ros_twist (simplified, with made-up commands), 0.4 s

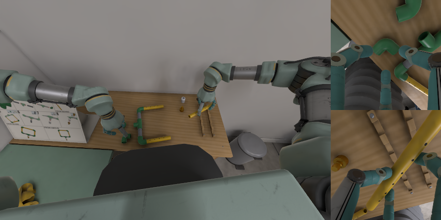R 487 -273 79, -1 0 -100, -92 -39 1, 56, tips 0 3 140, 42 31 147, -42 33 146. L 379 187 88, 0 0 -100, 96 -27 0, 47, tips 0 32 147, 27 -16 147, -27 -16 146. Base. Head -7 53. Camera 100 -10 601, 60 -7 -80, -12 -99 0

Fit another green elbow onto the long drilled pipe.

right_twist: {linear: {x: -0.009, y: 0.054, z: 0.001}, angular: {x: 0.02, y: 0.00, z: 0.71}}
right_gripper: {position: 0.042}
right_thumb: {thumb_x: 0.000, thumb_y: 0.000, thumb_z: 0.000}
right_index: {index_x: 0.000, index_y: 0.000, index_z: 0.000}
right_middle: {middle_x: 0.000, middle_y: 0.000, middle_z: 0.000}
left_twist: {linear: {x: -0.003, y: -0.004, z: -0.014}, angular: {x: 0.00, y: 0.00, z: 0.00}}
left_gripper: {position: 0.048}
left_thumb: {thumb_x: 0.000, thumb_y: 0.000, thumb_z: 0.000}
left_index: {index_x: 0.000, index_y: 0.000, index_z: 0.000}
left_middle: {middle_x: 0.000, middle_y: 0.000, middle_z: 0.000}
cmd_vel: {linear: {x: 0.000, y: 0.000}, angular: {z: 0.000}}
head: {pan: 0.00, tilt: 0.00}
